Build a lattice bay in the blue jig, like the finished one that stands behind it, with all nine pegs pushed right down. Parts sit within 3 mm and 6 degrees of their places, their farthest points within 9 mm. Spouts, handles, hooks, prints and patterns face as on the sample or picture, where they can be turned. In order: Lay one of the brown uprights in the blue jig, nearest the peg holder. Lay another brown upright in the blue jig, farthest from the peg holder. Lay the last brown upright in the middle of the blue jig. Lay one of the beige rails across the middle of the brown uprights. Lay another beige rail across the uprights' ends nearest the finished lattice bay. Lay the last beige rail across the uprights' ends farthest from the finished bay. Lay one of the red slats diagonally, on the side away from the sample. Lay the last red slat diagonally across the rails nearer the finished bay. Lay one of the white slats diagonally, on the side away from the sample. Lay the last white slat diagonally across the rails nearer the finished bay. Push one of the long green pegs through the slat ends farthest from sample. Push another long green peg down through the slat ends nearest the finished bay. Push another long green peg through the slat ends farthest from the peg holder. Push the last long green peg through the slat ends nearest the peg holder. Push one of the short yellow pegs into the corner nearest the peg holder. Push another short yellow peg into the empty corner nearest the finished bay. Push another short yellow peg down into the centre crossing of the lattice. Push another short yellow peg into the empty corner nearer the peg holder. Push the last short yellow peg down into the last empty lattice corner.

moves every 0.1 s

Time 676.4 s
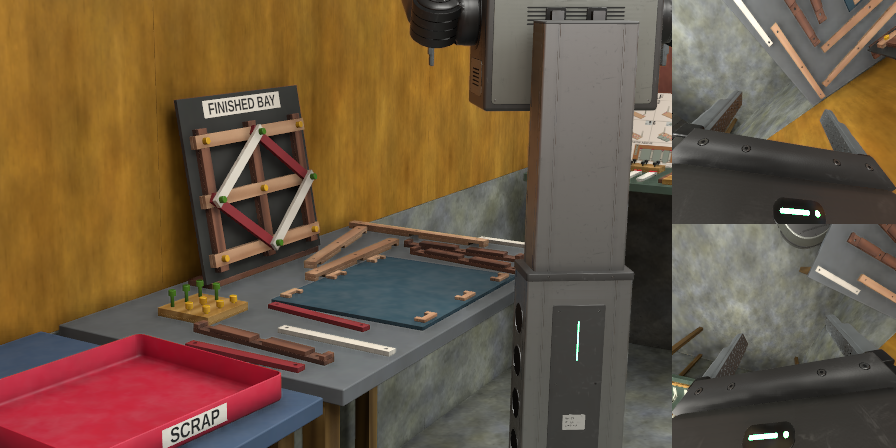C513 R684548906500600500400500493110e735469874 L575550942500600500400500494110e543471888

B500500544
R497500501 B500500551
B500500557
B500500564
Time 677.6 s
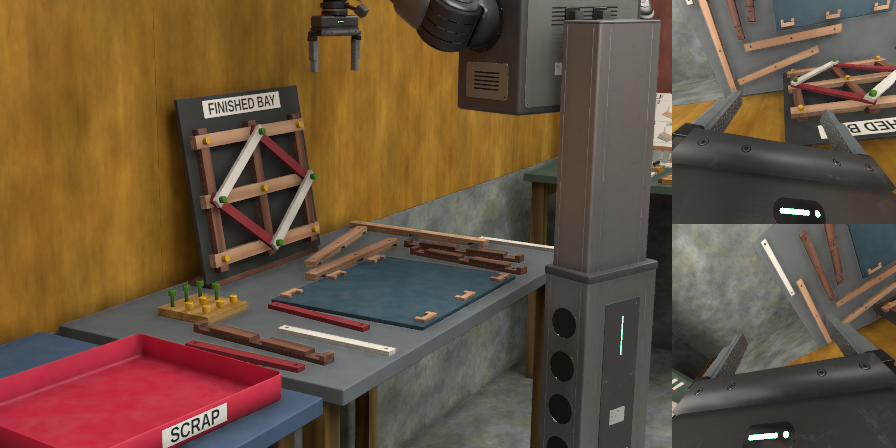C513 R606548924500600500422500438110e666469927 L496550891500600500422500438110e501471828

B500500584
B500500582
L500500499 B500500577
B500500574
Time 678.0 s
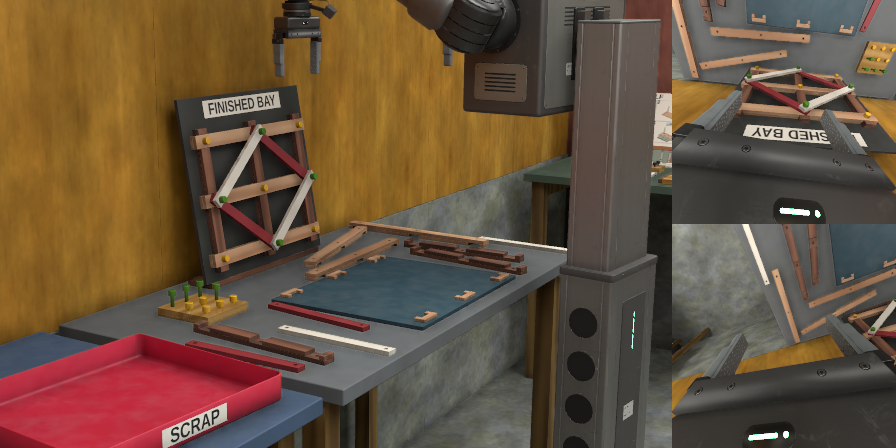C513 R575548918500600500438500421110e633469935 L476551860500600500438500421110e496471800

B500500569
B500500563
L501500501 B500500556
B500500548
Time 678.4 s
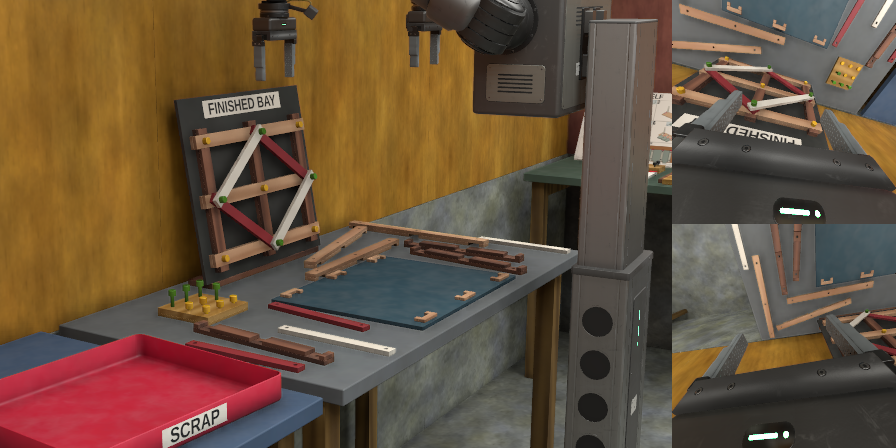C513 R552548908500600500454500411110e606469935 L465551832500600500454500411110e496471778

B500500540
R502500501 L501499501 B500500531
B500500523
B500500514
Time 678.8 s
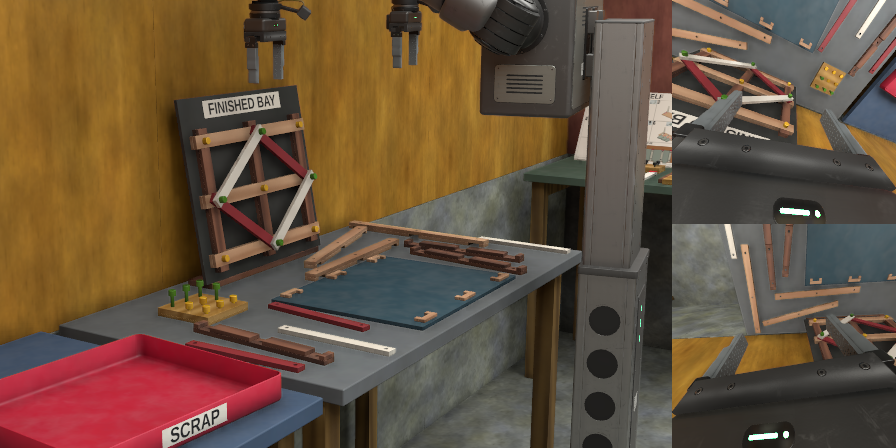C513 R541548901500600500463500407110e593469934 L462551818500600500463500407110e498471766

R501500501 L501500502
R501500501
hold
hold
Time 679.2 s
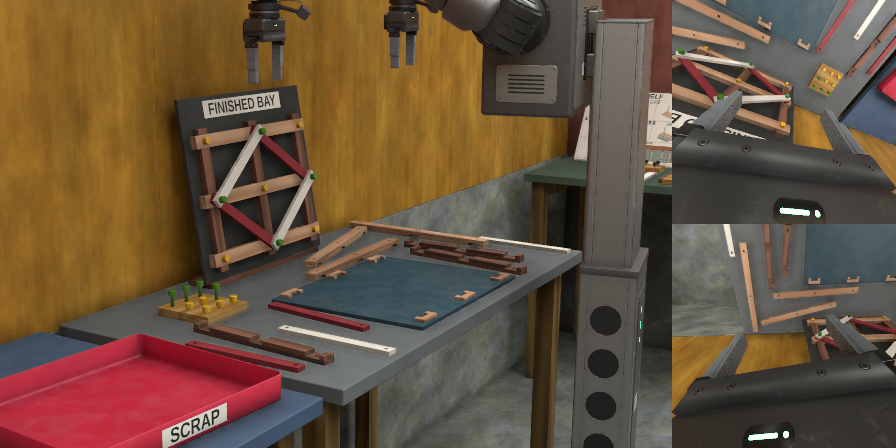C513 R541548901500600500464500407110e591469934 L462551817500600500464500407110e498472765

hold
hold
R501504499500498500460 L500503496500500500460
R503510500500496500460e501499500 L500508492500501500460
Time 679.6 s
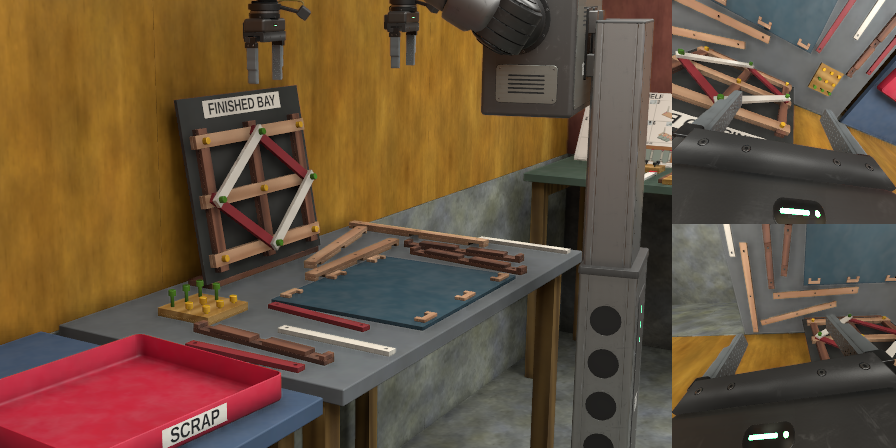C513 R541549900500600500465500406110e591469934 L462551816500600500464500407110e498472765

R505520500500492500460e500501501 L499516484500501500460
R507529499500489500460e498508504 L498523477500502500460
R509539498500485500460e495519508 L498531468500503500460
R511545498500482500470e493525511 L497537463500503500460
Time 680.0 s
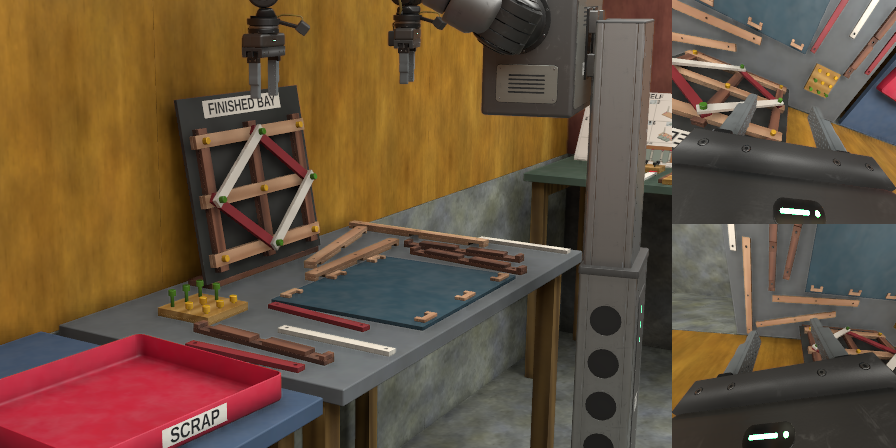C513 R544560901500600500479500402070e591473936 L462560807500600500461500408065e493475755

R512548498500481500500e491530512 L497539460500503500500
R513550499500480500500e491535512 L498540460501503500500e484525461
R513550499500480500500 L498540460500503500500e486530461
R512549499500480501500 L498539460500503500500
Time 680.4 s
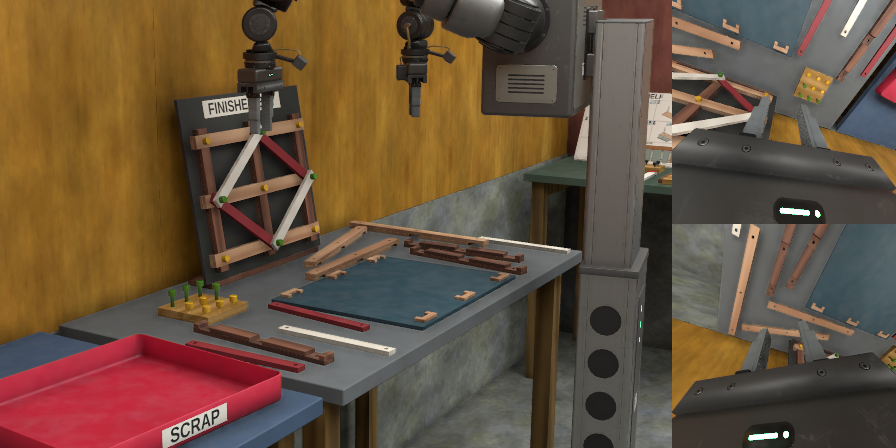C513 R549581900501600500508500400040e587486940 L461577791500600500457500410039e487485739

R512550498500481501500 L498540460500503500500
R513549498500481500500 L498540460500503500500e494530465
R513549499500480500500 L498540460500504500500e496531465
R513550499500480500500e497542506 L497540460500504500500
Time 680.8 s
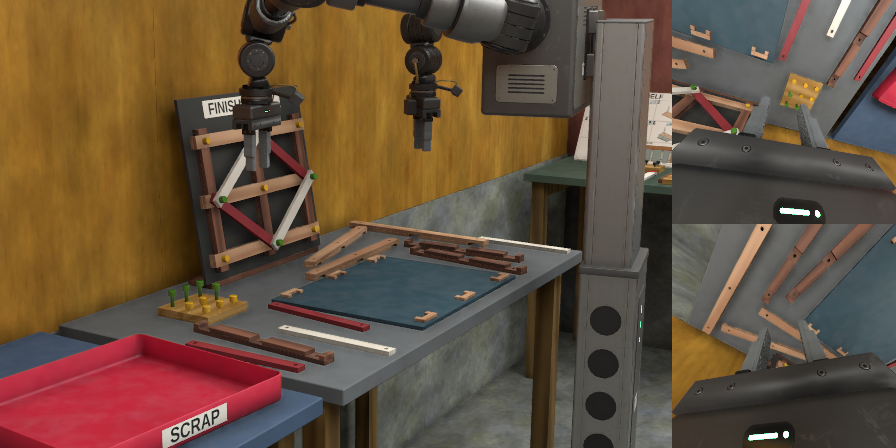C513 R554602899500600500536500407040e583501943 L460594774500600500453500412039e485497724

R512549499500481500500e501549506 L498539460500503500500
R513548499500481500500e504547505 L498539461500503500500
R512546500500482501500e503539502 L498540460500503500500e503532470
R510540499500484501500 L498540460500503500500e505532472
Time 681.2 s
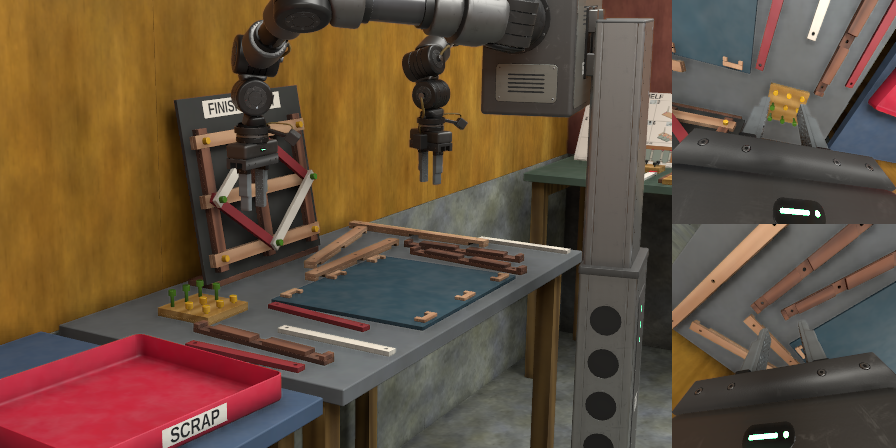C513 R559622899500600500560500420040e583520944 L459610758500600500448500414039e485508713

R508532499500487500500 L498539459500503500500e506527474
R507525499500490500500 L498540460500504500500e506526478
R504517499500493500500 L497540460500503501500e508531477
R503510500500496501500 L498539461500503501500
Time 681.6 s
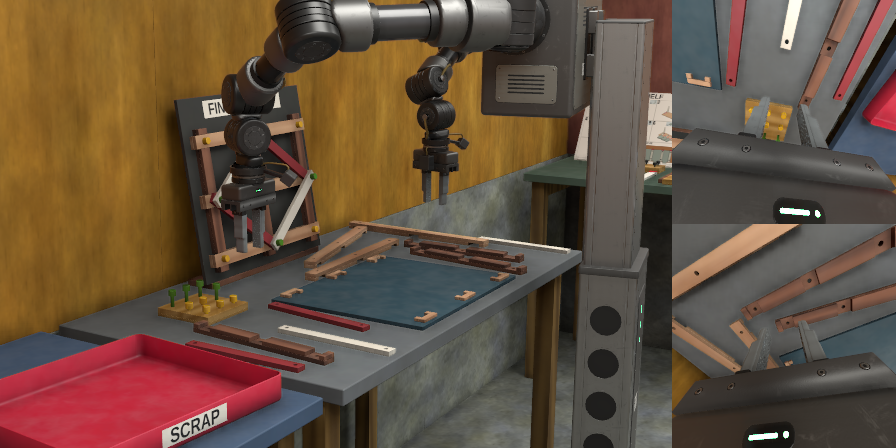C513 R562633899500600500571500430040e584528944 L458627741500600500444500417039e488520703

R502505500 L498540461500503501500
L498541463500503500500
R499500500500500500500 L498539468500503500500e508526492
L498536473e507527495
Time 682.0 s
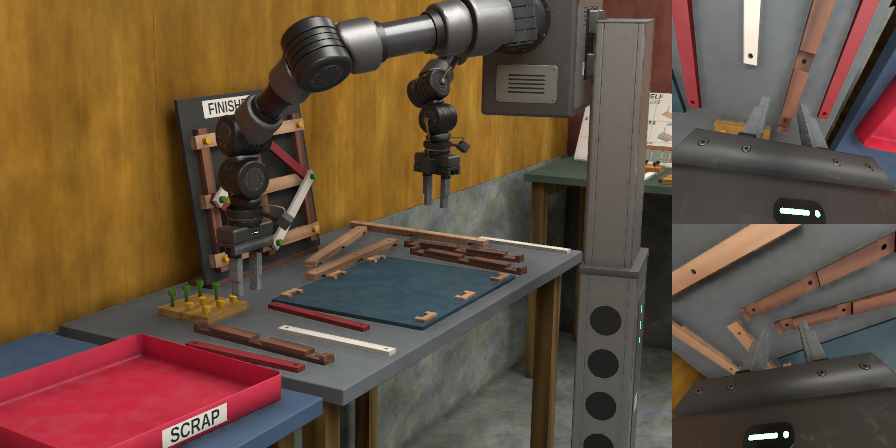C513 R562635899500600500572500431040e584529944 L458644726501600500441501420039e492532698

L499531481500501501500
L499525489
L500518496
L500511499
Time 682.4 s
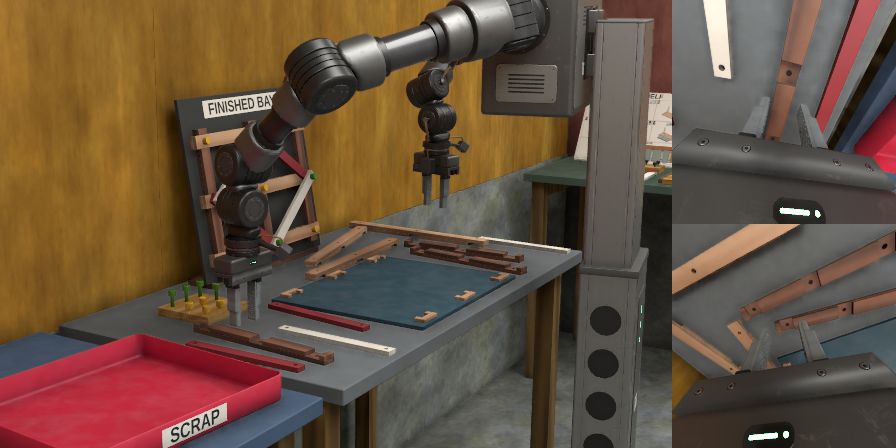C513 R562635899500600500572500431040e584529944 L457655720500600500440500420039e493540698

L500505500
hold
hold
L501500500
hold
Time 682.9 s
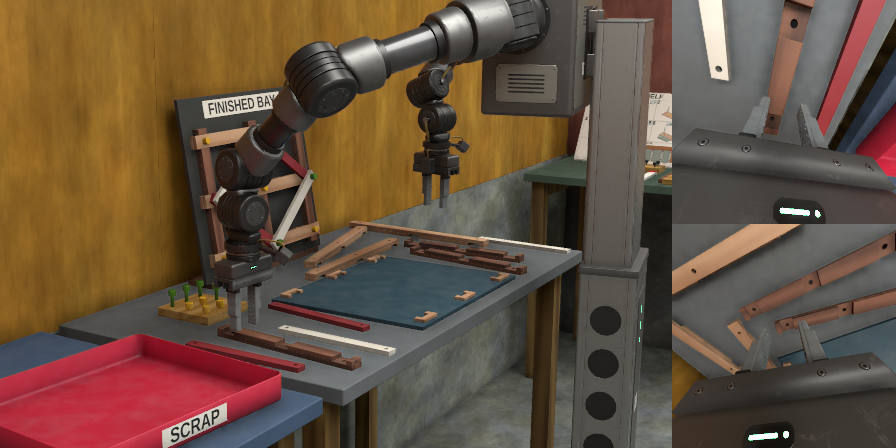C513 R562635899500600500572500431040e584529944 L457656720500600500440500420039e493541699

hold
hold
L503500498
L508500496
L516500492500500499500
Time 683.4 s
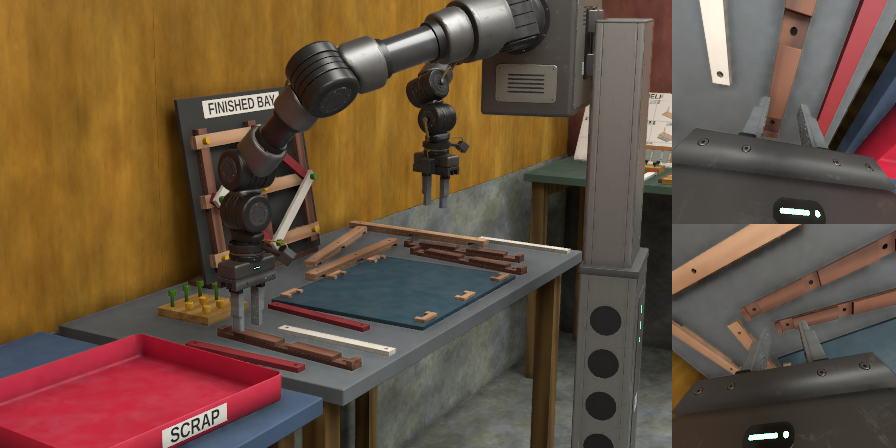C513 R562635899500600500572500431040e584529944 L459657719500600500440500420039e494540697

L522499489
L524499487500501500500
L521499489
L515500493
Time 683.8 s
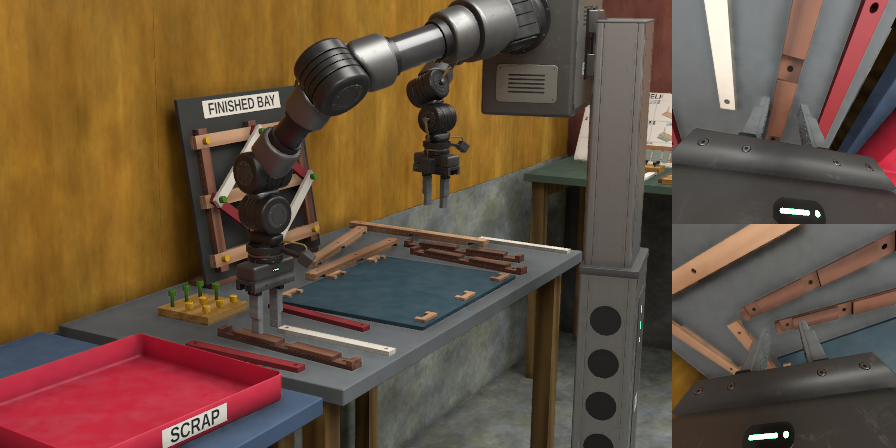C513 R562635899500600500572500431040e584529944 L469656714500600500439500421039e498539689

L509500496
hold
hold
hold
hold
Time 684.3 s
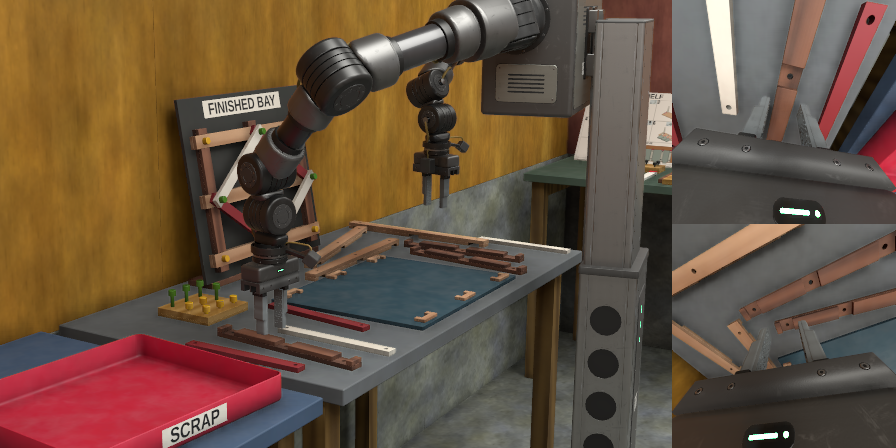C513 R562635899500600500572500431040e584529944 L470656714500600500439500421039e499539687

hold
L500503500
L500507500
L500512500
L500515500
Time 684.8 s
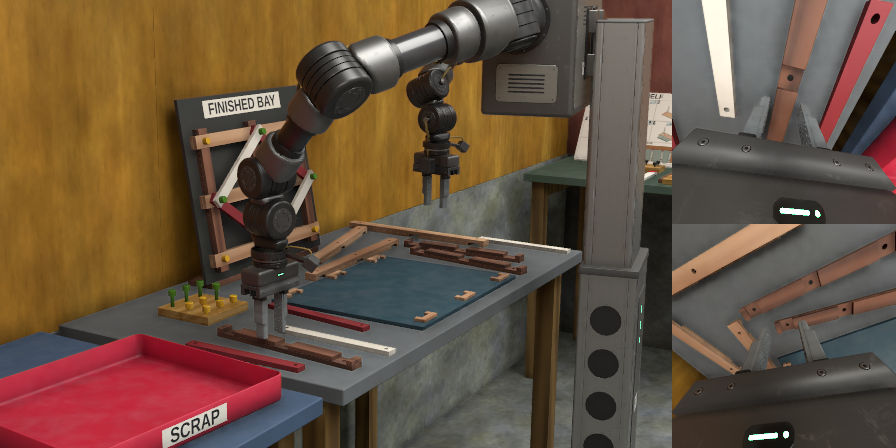C513 R562635899500600500572500431040e584529944 L470659714500600500439500421039e499541689

L500513500
L500508500
hold
hold
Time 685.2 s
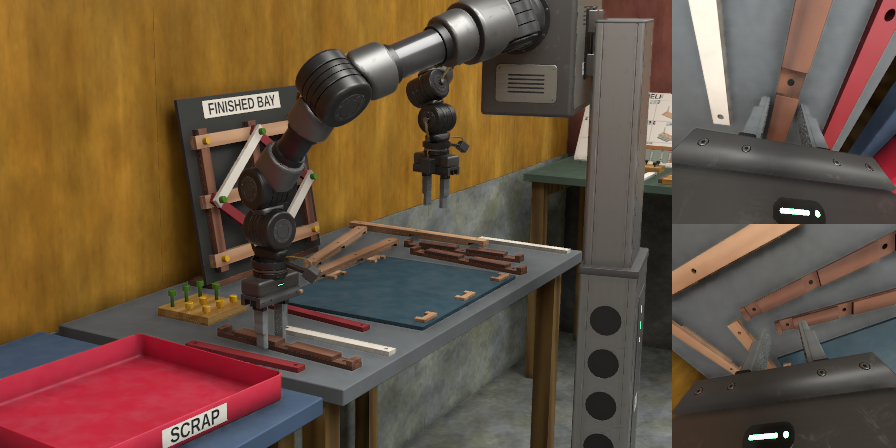C513 R562635899500600500572500431040e584529944 L470663714500600500439500421039e499543690

hold
L500500500500500500461
hold
hold
hold
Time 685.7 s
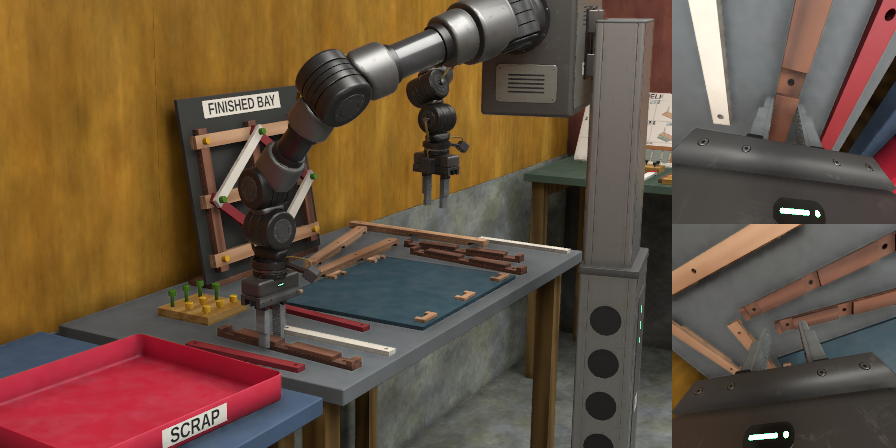C513 R562635899500600500572500431040e584529944 L470663714500600500439500421029e499543690

hold
hold
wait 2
R500500500500494500500e503505501 L500495500e498494500
R501500500500488500500e506508501 L501490501
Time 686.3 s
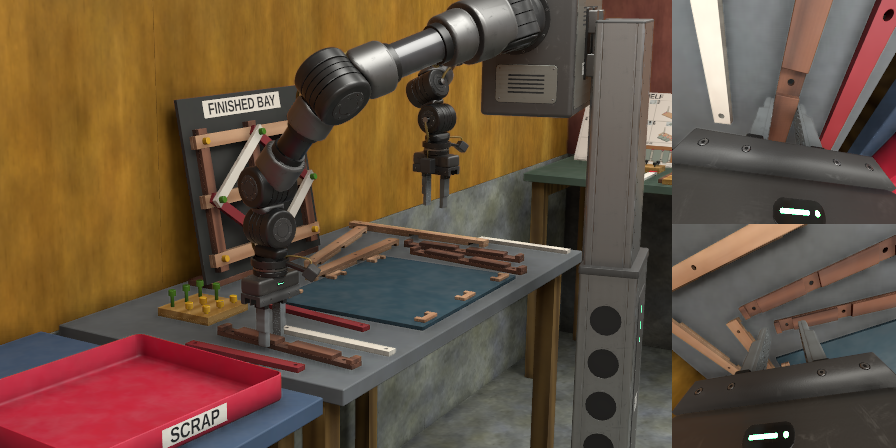C513 R562635899500600500576500435040e584530944 L470662714500600500439500421029e498543690

R501500500500481500500 L503482506
R500499500500475500500 L508476514
R500500500500473500500 L514477527500499500500
R500500500500472500500 L521483538500498500500
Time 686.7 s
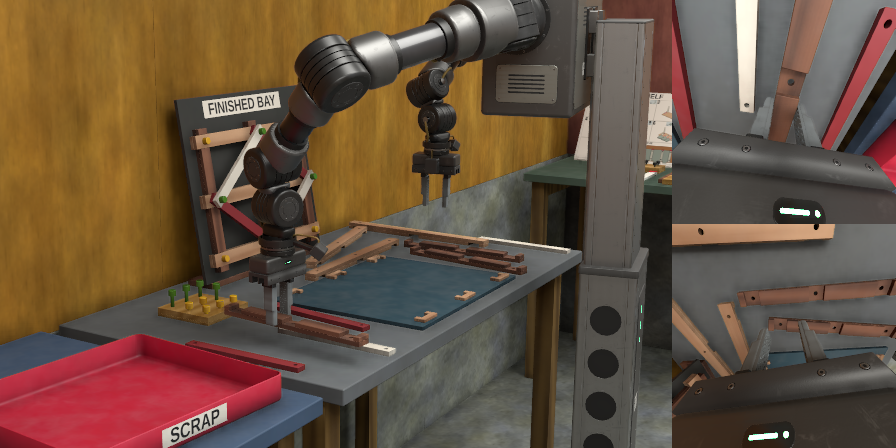C513 R562635899500600500594500465040e585531944 L474653722500600500440500420029e498537688

R501500501500472500500 L524489546500498499500e490500517
R500500501500472500500 L526492549500498499500e488503523
R500500501500472500500 L526495549500498500500e487504527
R500500500500472500500 L527496549500498500500
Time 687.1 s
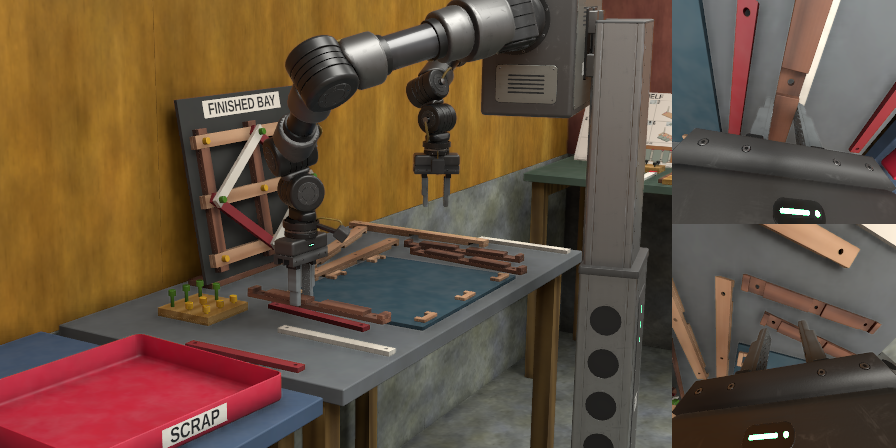C513 R562635899500600500600500505040e585530944 L484650742500600500443500418029e494538696

R500500499500472500500 L526496548
R500500499500473500500 L526497548500498499500
R500500500500472500500 L526498548e489509541
R500500501500472500500 L526500547500498500500
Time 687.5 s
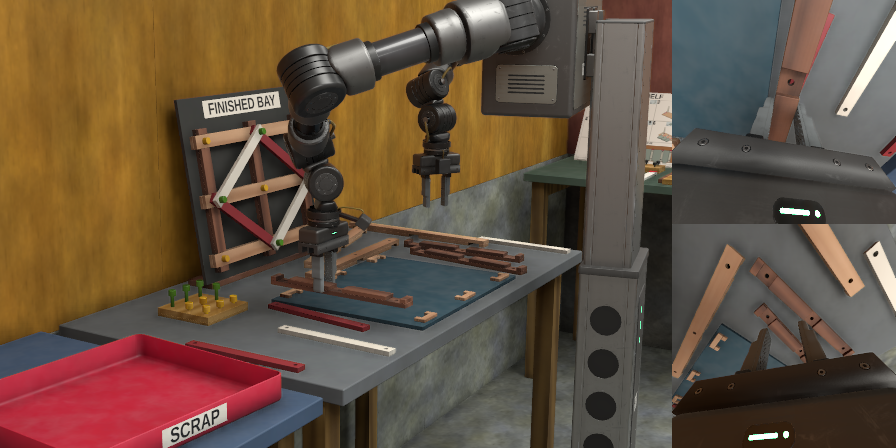C513 R562635899500600500590500544040e585530944 L495649762500600500445500417029e489542711

R500500501500472500500 L523503543
R501500500500472500500e503503501 L521508538500499500500
R501499499500472500500 L514513525500499499500
R501500499500474500500 L508517514
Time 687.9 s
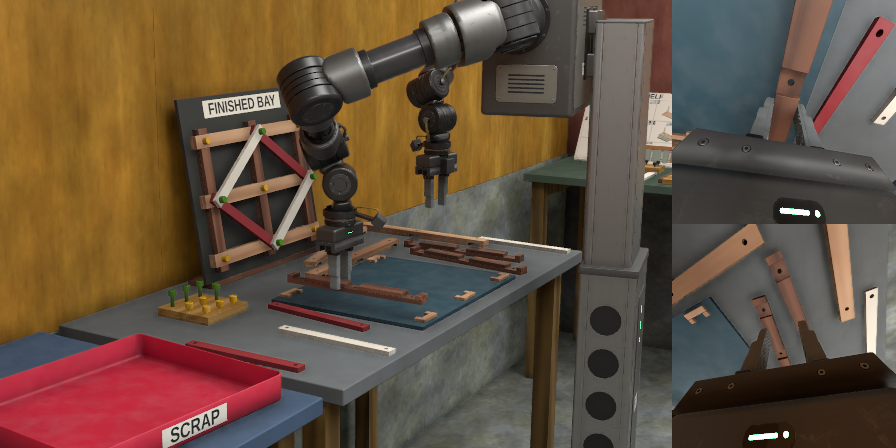C513 R562635899500600500566500576040e585531944 L502653775501600500446500416029e488548726

R499499500500478500500 L503515506
R500500499500484500500 L501511502
R500500500500491500500
hold
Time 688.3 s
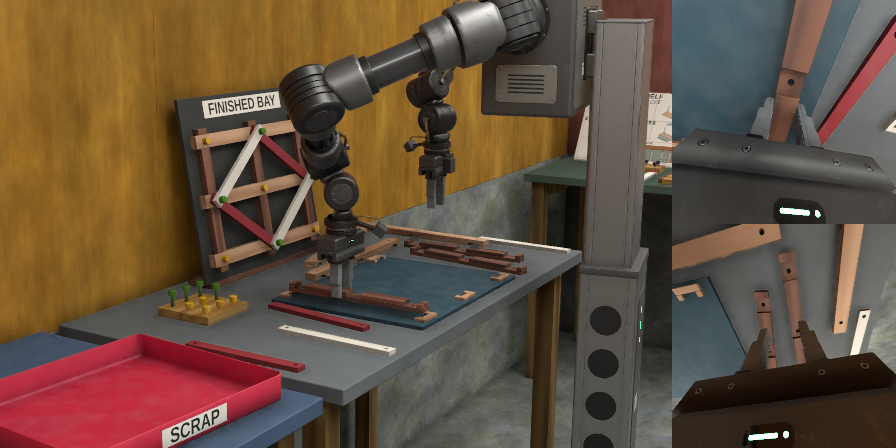C513 R562635899500600500549500587040e585531944 L503657776501600500446501416029e489552728

L500499500
hold
hold
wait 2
L500502499
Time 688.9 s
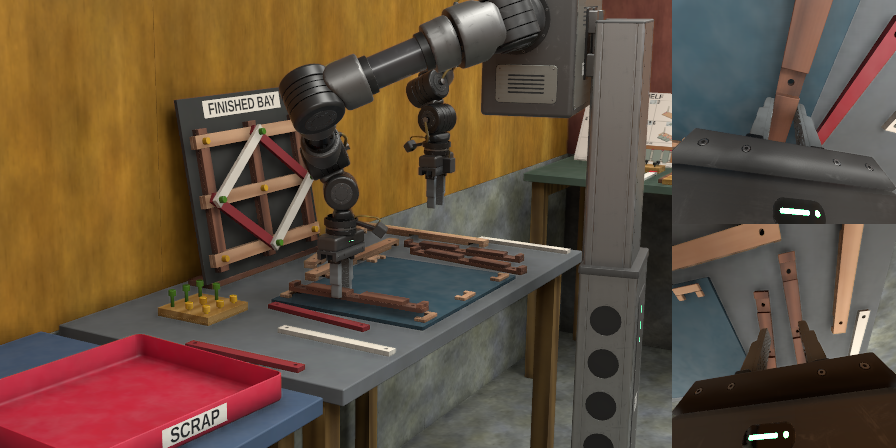C513 R562635899500600500549500587040e585530944 L503657776501600500446501416029e489552728

L500505499500499501500
L500507499
L500507500
L500506500
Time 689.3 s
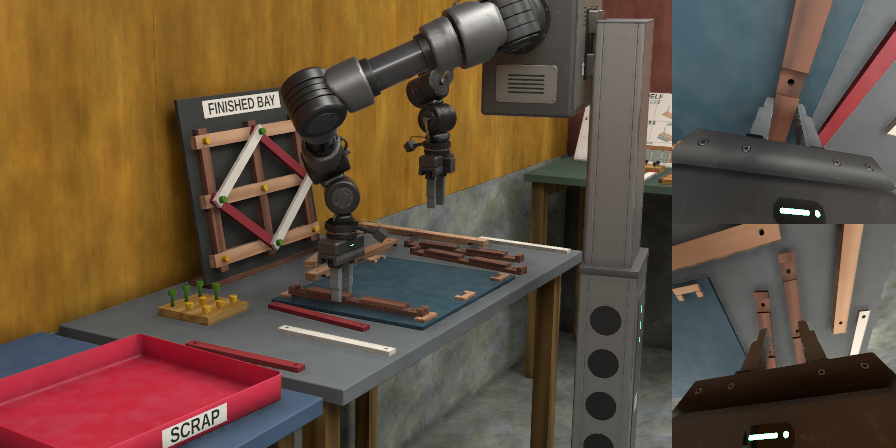C513 R562635899500600500549500587040e585530944 L502660776500600500447500415029e490553728

L500505500
hold
hold
hold
L500501500500500500510
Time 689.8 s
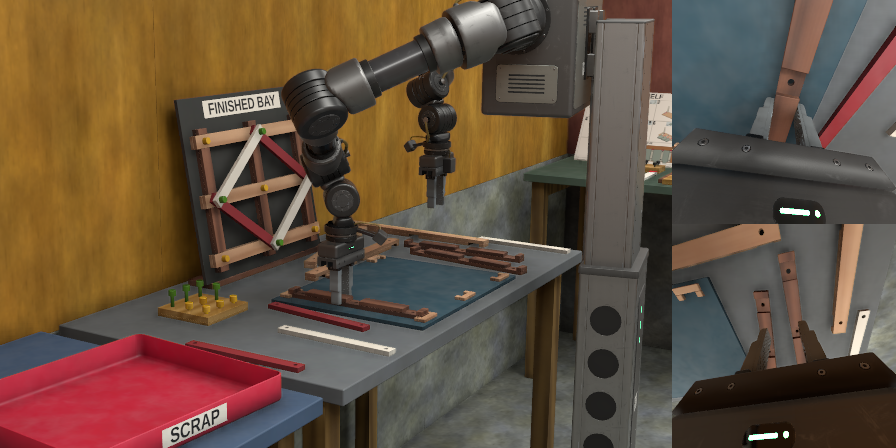C513 R562635899500600500549500587040e585530944 L502661776500600500447500415029e490554728

L500500500
hold
hold
hold
hold
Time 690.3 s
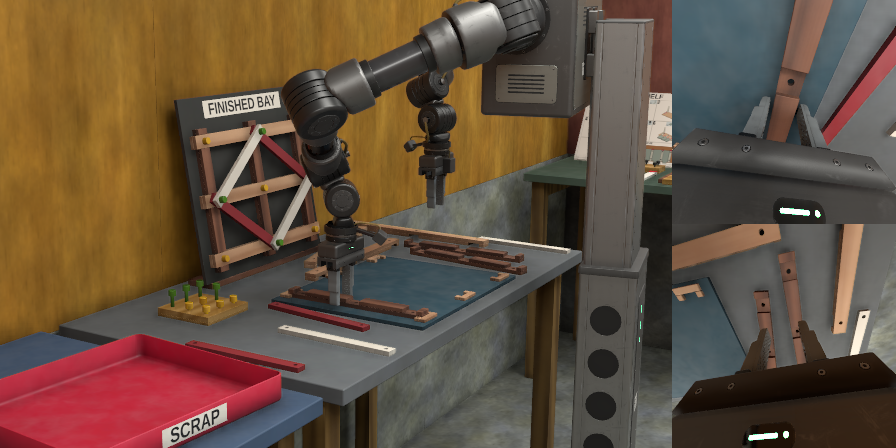C513 R562635899500600500549500587040e585530944 L502661776500600500447500415039e490554728

R504502498 L500495500e497494502
R509504497 L499489499
R518509494500501500500 L497480497500502500500
R526514490 L494473492500504500495
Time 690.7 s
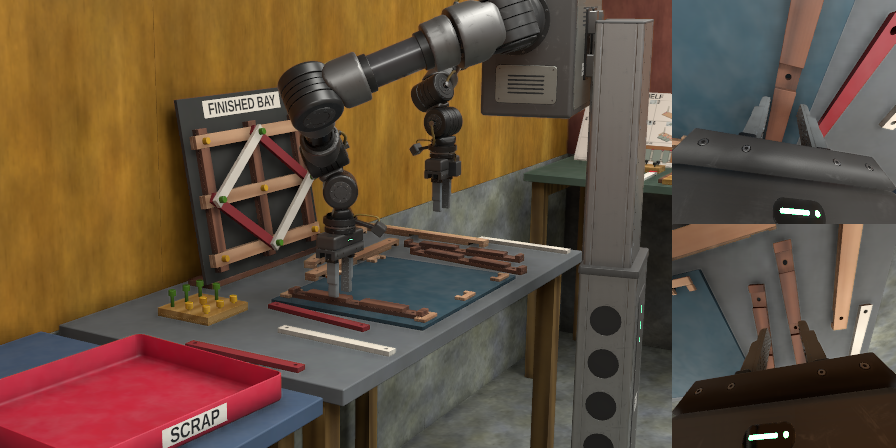C513 R567637897500600500550500586040e587533944 L502655775500600500445500416039e488550727

R534520487500502500500 L487473479500509500500
R538524486e519529500 L479477467500515500500
R537526486500502500500e524533499 L474483461499518500500
R532526488 L472487460500519500500
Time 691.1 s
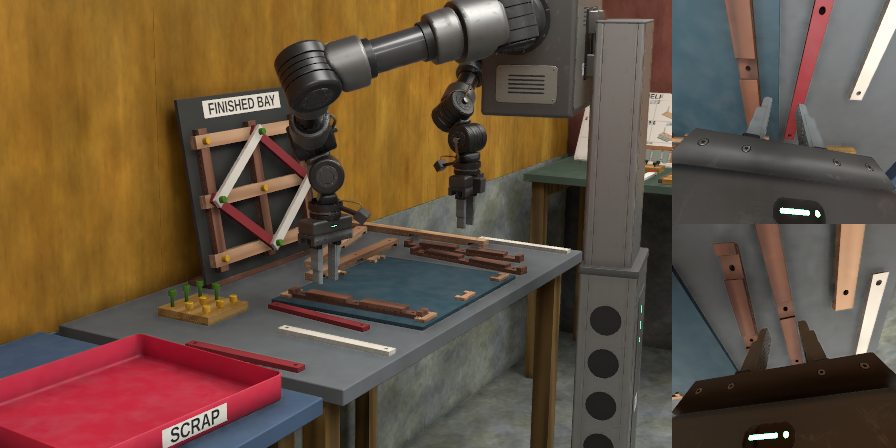C513 R582647891500600500552500585040e594544944 L493646762500600500429500430034e487541715

R522525492 L472490460500519500500e505480466
R514522495500501500500 L473492460500519500500e506480469
R506516497 L472492460500519500500
R502510499 L471492459500519500500
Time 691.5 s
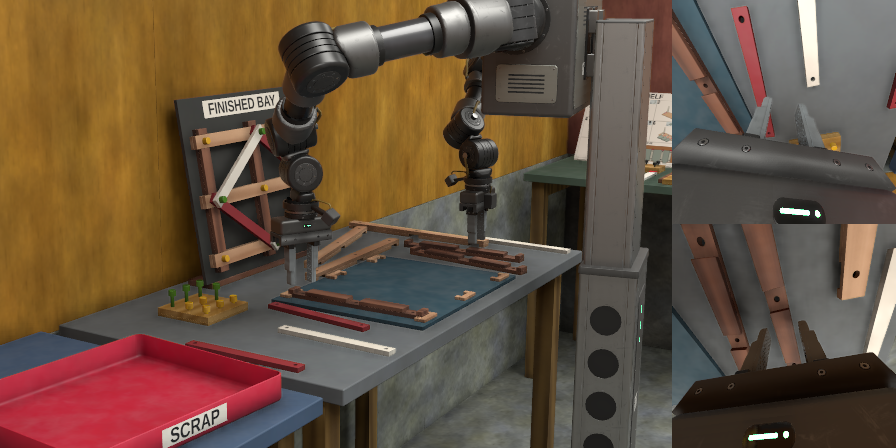C513 R587656890500600500553500585040e598551943 L481642745500600500412500452034e490532701

R500504500 L472492460499519500500
R500501500 L473491460499519500500e511493475
L473491460500519500500
L473492459500519500500
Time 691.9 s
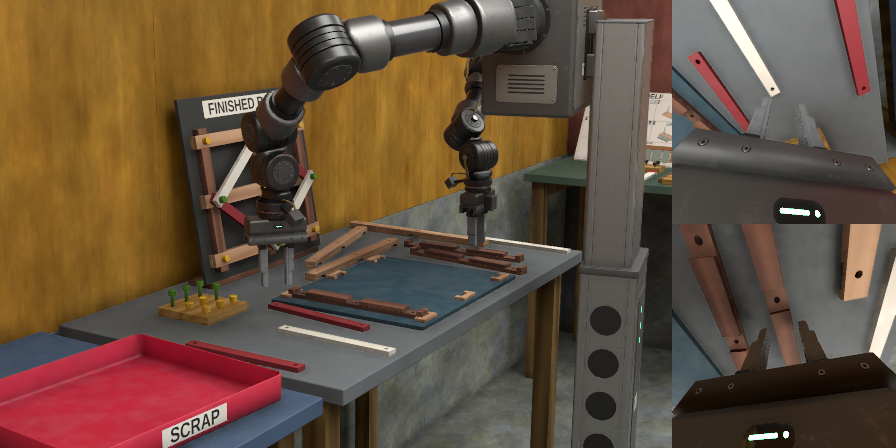C513 R587656890500600500553500585040e599552943 L470639728500600500403500477034e495529691

L472492460500520500500
L473492461500519500500e507498487
L475492465500517501500
L478493468500515501500
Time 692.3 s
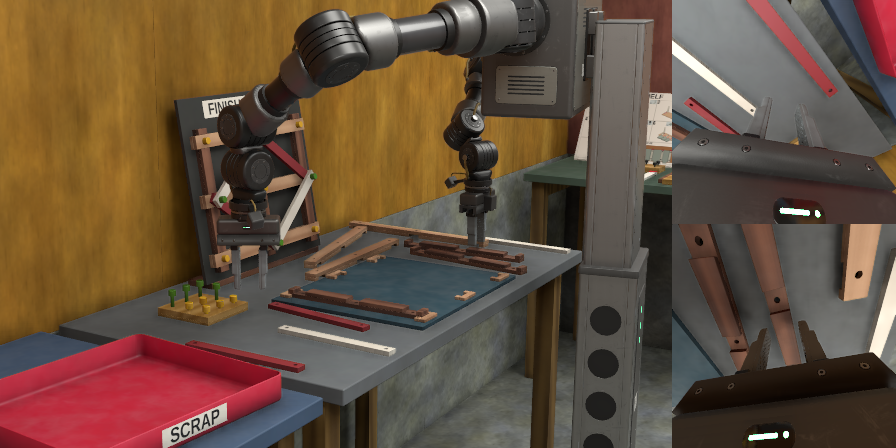C513 R587656890500600500553500585040e599552943 L459636713500600501400500503034e498527685

L482494475499513500500
L486496479499510500500
L491498487500507500500
L494498492500504500500
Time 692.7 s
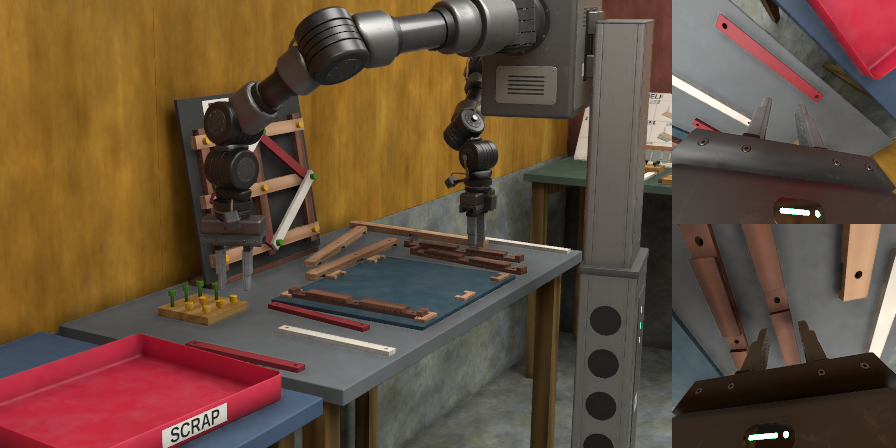C513 R587656890500600500553500585040e599552943 L454634705501600500401500516034e498526685

hold
hold
hold
L500500500
R500501500
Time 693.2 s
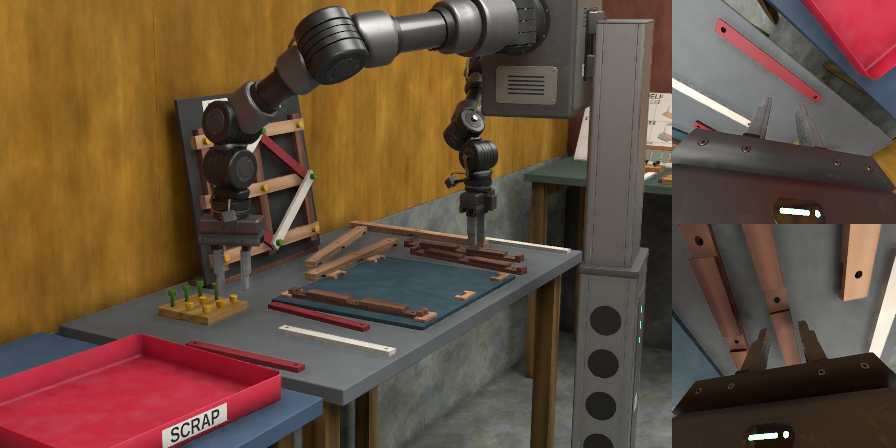C513 R587656890500600500553500585040e598552943 L454634705500600500401500517034e498526685

R500503500
R499507500
R499512500
R500515499
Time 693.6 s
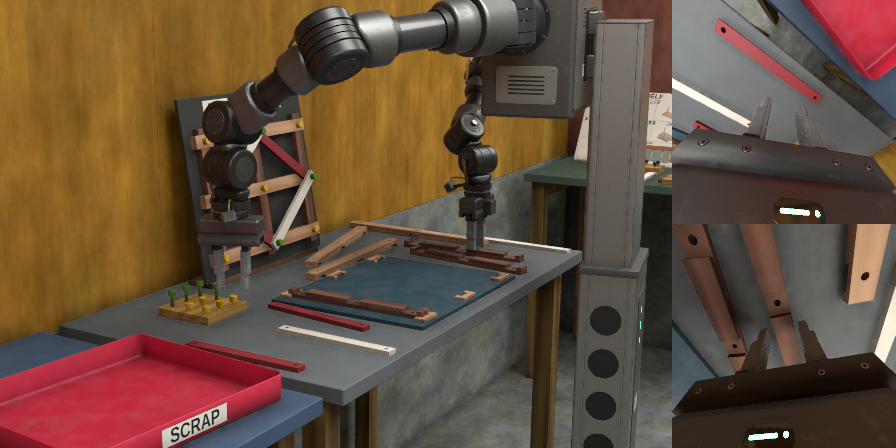C513 R587660890500600500553500585040e599554942 L454634704500600500401500517034e498526685

R500512499
R500508500
hold
hold
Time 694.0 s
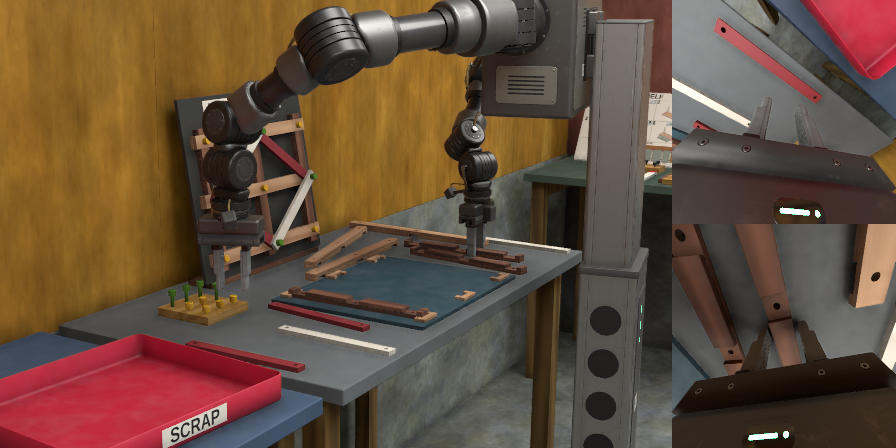C513 R587663890500600500553500585040e599556941 L454634705500600500401500517034e498526685

hold
R500500500500499500460
hold
hold
hold
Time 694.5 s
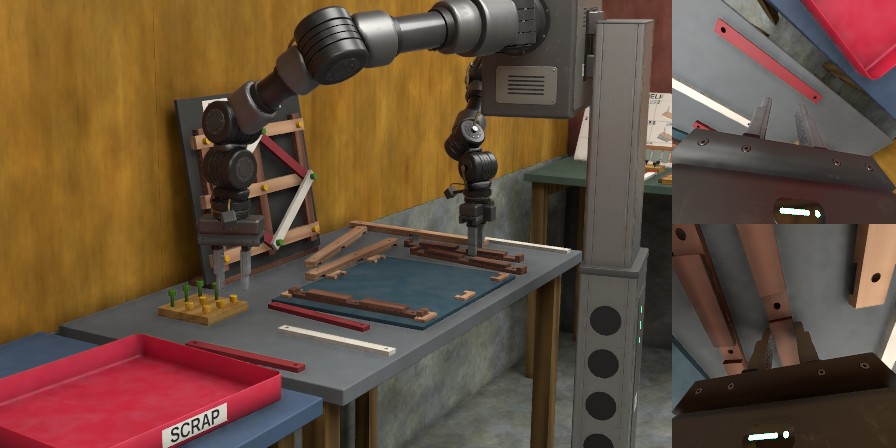C513 R587663890500600500552500585029e599556941 L454634705500600500401500517034e498526685

hold
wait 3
R500495500 L500500500500508500500
R500489499 L500500500500517501500
R497480493 L500500500500526501500
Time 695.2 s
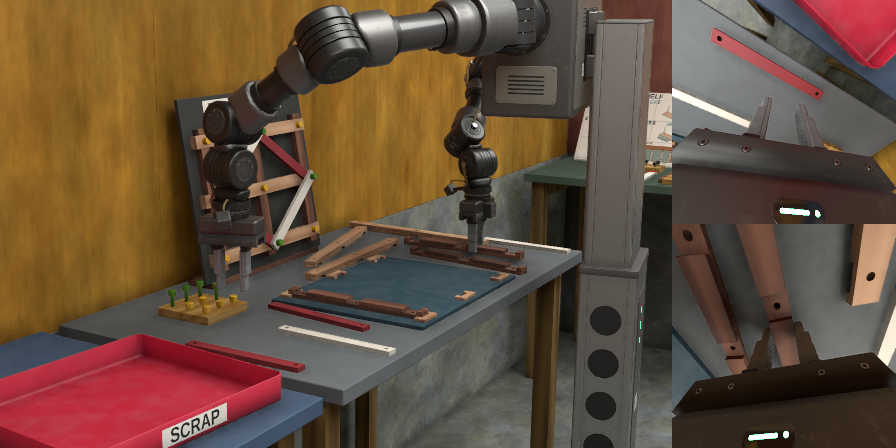C513 R587660889500600500553500585029e599555942 L454634705500600500405500532034e498526685

R492475483 L500500500500533500500
R485477468 L500500500500537500500e500501500
R479483457 L499501499500538500500
R476488450e431511456 L499501499500538500500e501502500
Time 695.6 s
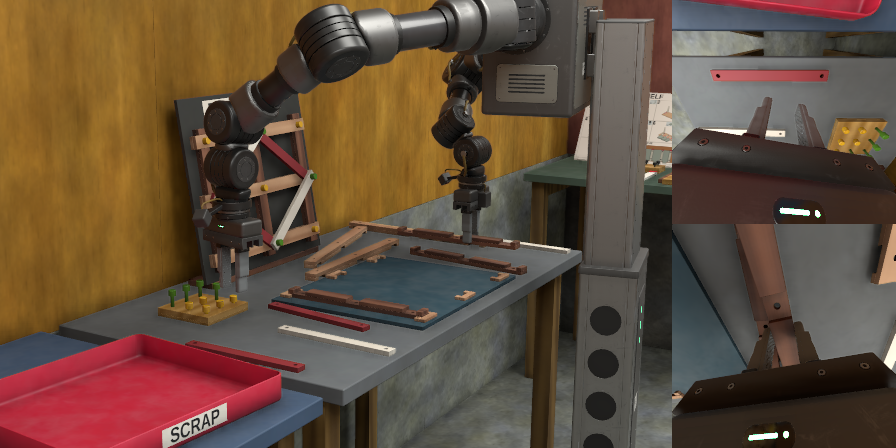C513 R580652875500600500553500585029e584555935 L454634704500600500434500575034e498525685

R476492448e432510449 L499500500500538500500e501503499
R476495447500501500500e438508443 L501500500500539500500
R477497448 L501499500500538500500
R479501453 L501499500500538500500e499502500
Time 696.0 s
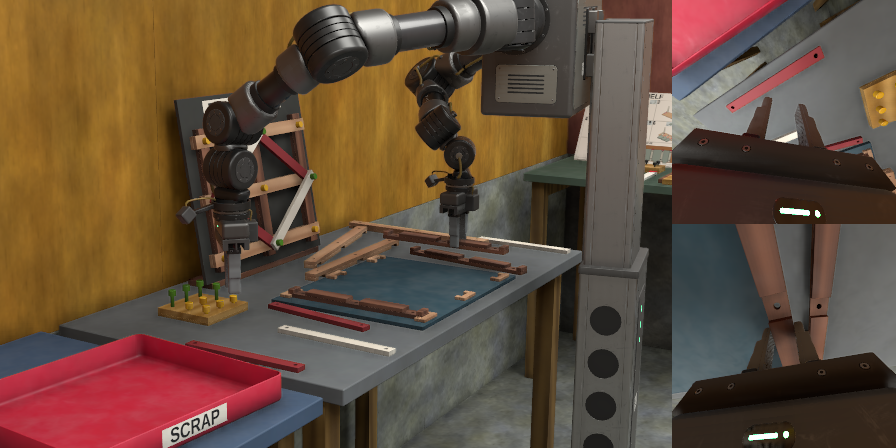C513 R571650854500600500553500585029e559559913 L454634705500600500483500599034e498525685

R482506458 L500499501500538500500
R487513470500500501500 L501500500500538500500
R492517481 L500500500500537500500e500500500
R497515492 L500499501500530500500
